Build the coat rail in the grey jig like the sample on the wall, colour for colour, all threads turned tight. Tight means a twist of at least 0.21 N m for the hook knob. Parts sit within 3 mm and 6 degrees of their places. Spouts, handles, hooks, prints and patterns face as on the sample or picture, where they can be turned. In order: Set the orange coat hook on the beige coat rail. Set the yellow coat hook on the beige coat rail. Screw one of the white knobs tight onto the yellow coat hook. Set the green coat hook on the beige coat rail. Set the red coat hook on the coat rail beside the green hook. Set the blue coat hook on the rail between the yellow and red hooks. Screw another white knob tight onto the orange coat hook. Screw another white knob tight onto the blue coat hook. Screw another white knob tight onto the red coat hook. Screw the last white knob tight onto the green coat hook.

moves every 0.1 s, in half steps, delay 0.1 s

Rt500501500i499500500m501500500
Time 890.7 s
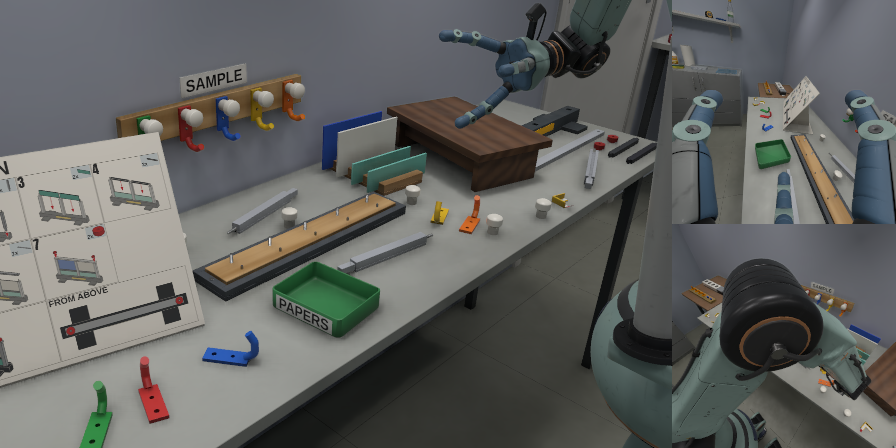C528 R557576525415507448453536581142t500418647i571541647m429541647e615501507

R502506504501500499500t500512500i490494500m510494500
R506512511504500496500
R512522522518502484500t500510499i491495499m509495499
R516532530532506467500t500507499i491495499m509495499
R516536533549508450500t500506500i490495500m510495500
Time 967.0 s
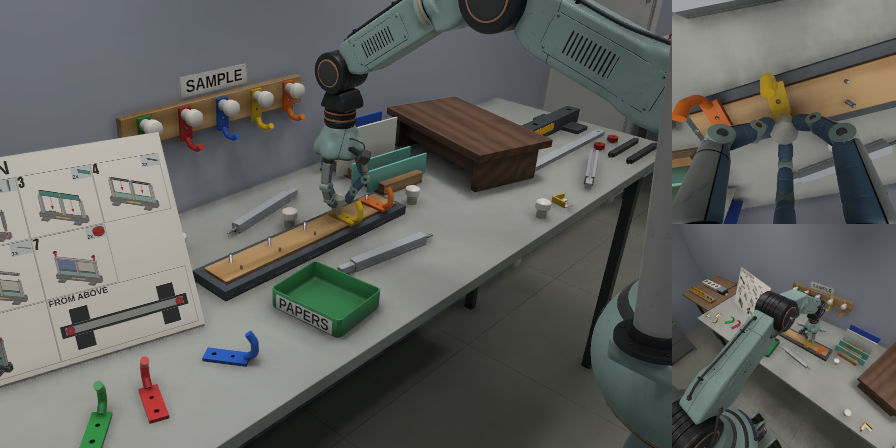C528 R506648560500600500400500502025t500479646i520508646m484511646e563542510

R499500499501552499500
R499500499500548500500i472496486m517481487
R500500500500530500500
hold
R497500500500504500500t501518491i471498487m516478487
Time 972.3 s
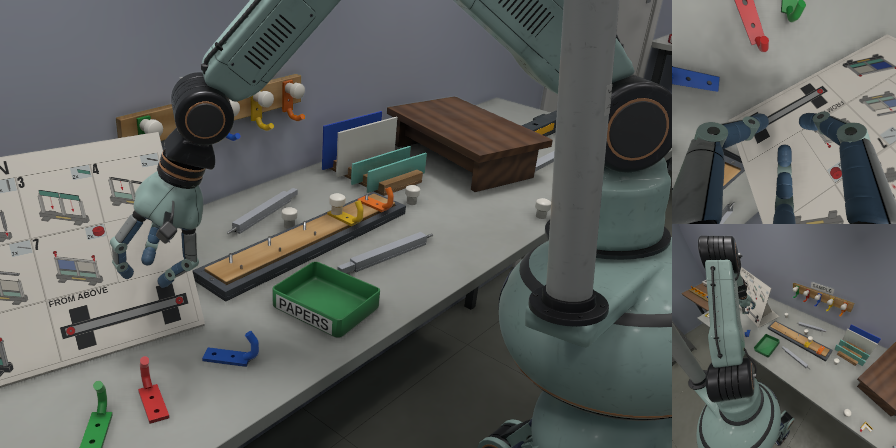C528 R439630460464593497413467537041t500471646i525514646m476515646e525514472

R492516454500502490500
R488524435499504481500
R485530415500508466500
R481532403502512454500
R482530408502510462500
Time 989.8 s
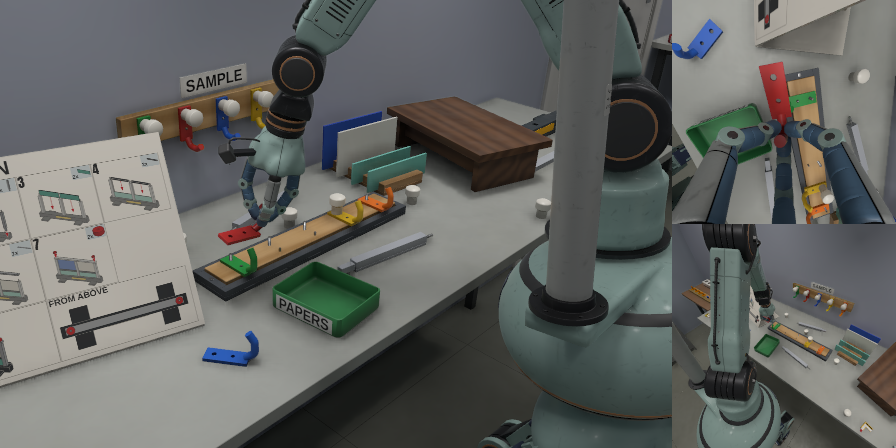C528 R476627499476597504501496600006t500488646i508504646m490506646e544498489

R520492535480600499500
R522494538481600494500
R523496543481598491500
R522510545484596487500
R525530549485592482500
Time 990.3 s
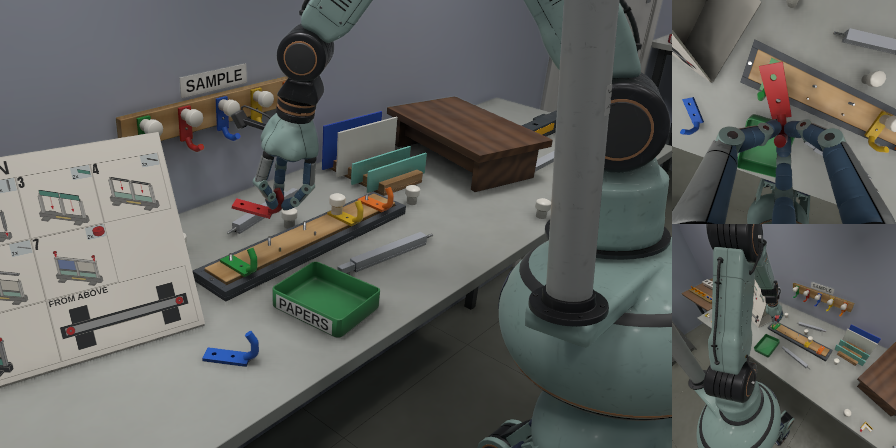C528 R482626509485599505581510558006t500488646i508504646m490506646e547497492

R519552541488576479500m518488488
R512570524493550483500
R504568509496526491500
R502548503
R502526499
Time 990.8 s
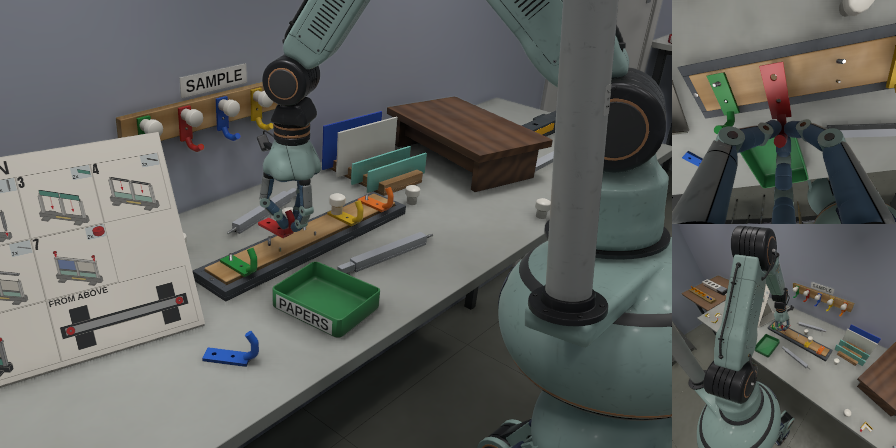C528 R486641517500600500599500511006t500488646i508504646m490505646e537508500

R502510499
hold
hold
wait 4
R498504501
R498508501
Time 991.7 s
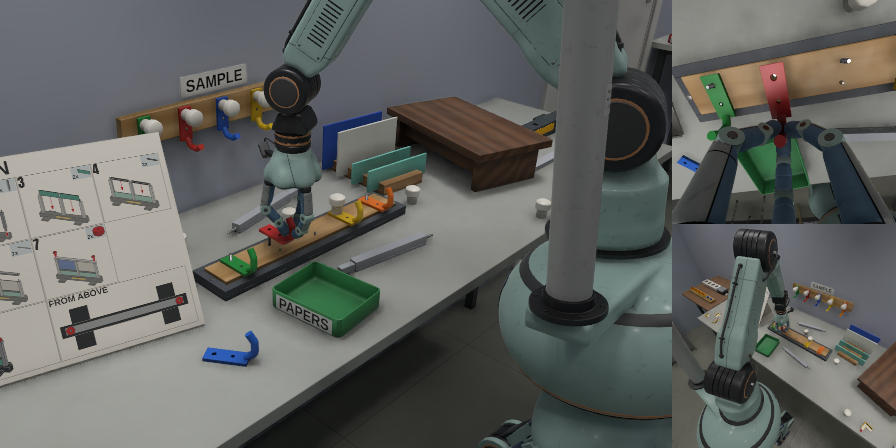C528 R486643517500600500599500511006t500488646i508504646m490505646e535510501

R500512503
R500516500
R500520500
R500522500
R500518500
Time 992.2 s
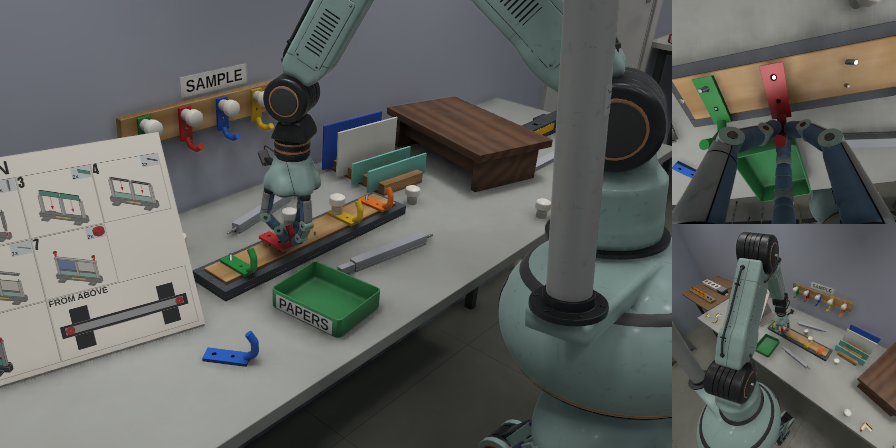C528 R486647517500600500599500511006t500488646i508504646m490505646e533512502

R500514500
R500508500
hold
hold
Rt500512494i487492492m513490491
R500498500t500504498i495497497m505497497
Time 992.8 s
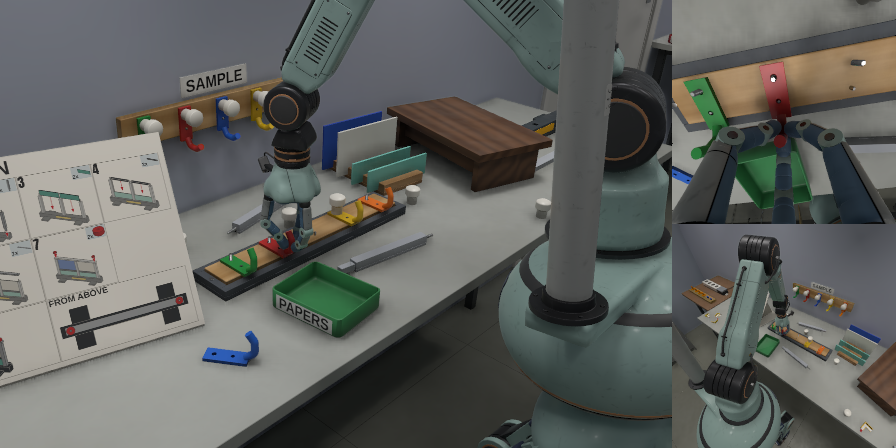C528 R486650517500600500599500511006t500488646i508504646m489505646e531514502

Rt500499500i501500500m499501500
Rt500497500i503501500m498502500
Rt500495500i504502500m496502500
R500498500t500486500i514508500m488507500
R500488500t500489500m490506500
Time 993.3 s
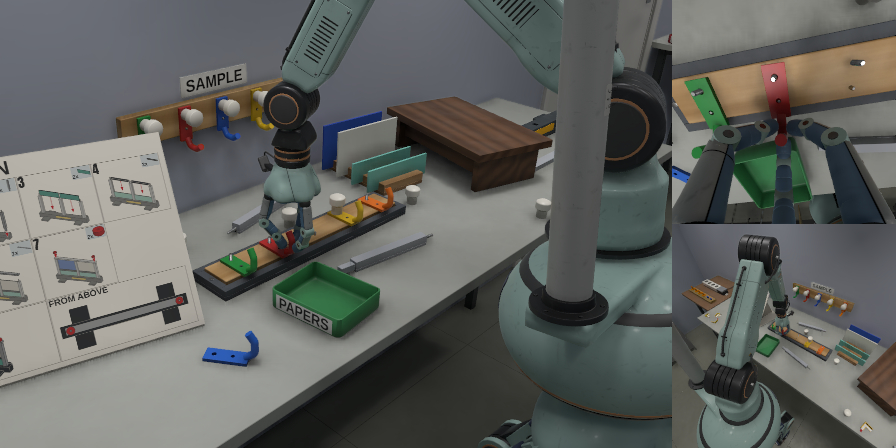C528 R486650517500600500599500511015t500482646i512506646m486508646e532514502

R500474497t500494500i509506500
R498454490499498498500
R496440476
R492452450500494500500
R490478424500488500500
